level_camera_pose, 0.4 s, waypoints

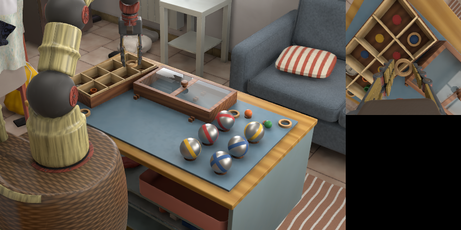R -174 922 1847, -2 100 -1, 100 2 10, 47. Base. Camera 1045, 0 54 84, 100 0 0
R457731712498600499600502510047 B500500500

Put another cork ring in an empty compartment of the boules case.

R449739715498600500600502506041 B500499500
